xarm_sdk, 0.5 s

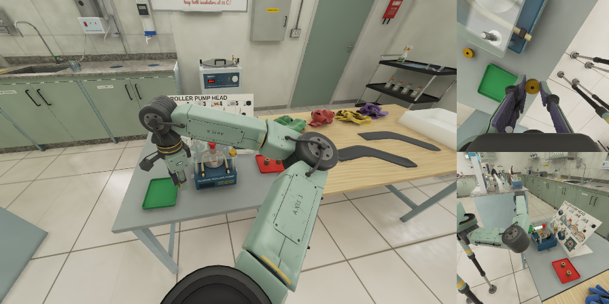R 585 83 906, 0 0 -100, -88 -47 0, 25. Base. Camera 239 -15 1312, 75 -13 -65, -18 -98 0
arm.set_servo_cartesian([584.5, 83.1, 906.3, -179.7, 0.1, -62.1])
arm.set_gripper_position(179)
base.move(0.0, 0.0, 0.0)

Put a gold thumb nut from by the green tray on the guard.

arm.set_servo_cartesian([629.7, 51.7, 977.9, -180.0, 0.2, 0.6])
arm.set_gripper_position(126)
base.move(0.0, -0.1, 0.0)
